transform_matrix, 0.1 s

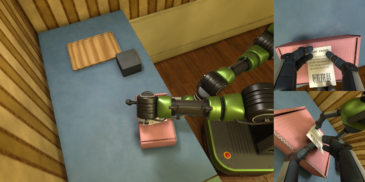R 626 88 115, 90 4 -43, 40 -46 79, 17, tips 0 -20 146, 12 15 146, -12 15 147. L 718 97 93, 8 0 -100, -13 -99 -1, 34, tips 0 26 146, 12 -25 147, -12 -24 147. Base. Camera 726 470 921, 3 -52 -86, -100 -1 -3
right matrix: 0.162 0.399 0.903 0.626 0.887 -0.460 0.044 0.088 0.433 0.793 -0.428 0.115; gripper: 0.017; thumb: 0.000 -0.020 0.146; index: 0.012 0.015 0.146; middle: -0.012 0.015 0.147
left matrix: 0.988 -0.134 0.075 0.718 -0.135 -0.991 0.004 0.097 0.074 -0.014 -0.997 0.093; gripper: 0.034; thumb: 0.000 0.026 0.146; index: 0.012 -0.025 0.147; middle: -0.012 -0.024 0.147
base: 0.000 0.000 0.000

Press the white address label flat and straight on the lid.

right matrix: 0.158 0.404 0.901 0.620 0.890 -0.454 0.048 0.089 0.428 0.794 -0.431 0.117; gripper: 0.013; thumb: 0.000 -0.015 0.145; middle: -0.012 0.015 0.146
left matrix: 0.988 -0.133 0.078 0.717 -0.133 -0.991 0.002 0.097 0.077 -0.013 -0.997 0.085; gripper: 0.036; middle: -0.012 -0.027 0.148
